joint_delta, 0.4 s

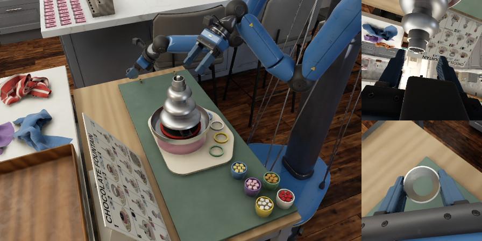R joints 15 16 79 -20 -53 -151, 644 -425 110, 56 -43 -71, -60 -80 0, 56. L joints -44 12 124 -39 -100 -145, 505 0 332, 74 14 -66, -19 98 0, 59. Torso joints 687. Base. Camera 846 814 835, -25 -72 -64, -93 36 -3

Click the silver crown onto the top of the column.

R405450714503333478490 L598418555574455512507 B500500500
